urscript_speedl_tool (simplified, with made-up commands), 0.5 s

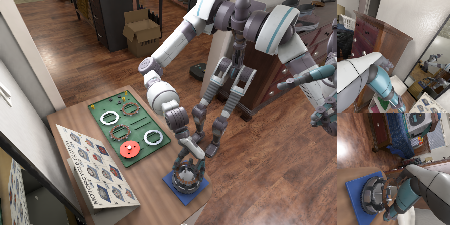R 127 793 380, -23 82 -52, 91 -1 -40, 72, tips 21 -5 154, 21 119 155, 9 55 82. L 380 341 382, -82 54 -19, -17 9 98, 119, tips 21 13 152, 30 -130 154, 6 -130 154. Base. Camera 899, 4 73 68, 100 -5 0

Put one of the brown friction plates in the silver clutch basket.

right: speedl(in_tool([0.035, 0.003, 0.047, 0.00, 0.00, 0.00]), a=5)
right: rq_move(133)
right: set_thumb([0.000, 0.000, 0.000])
right: set_index([0.000, 0.000, 0.000])
right: set_middle([0.000, 0.000, 0.000])
left: speedl(in_tool([0.000, 0.000, 0.000, 0.00, 0.00, 0.00]), a=5)
left: rq_move(0)
left: set_thumb([0.000, 0.000, 0.000])
left: set_index([0.000, 0.000, 0.000])
left: set_middle([0.000, 0.000, 0.000])
set_base([0.000, 0.000, 0.000])
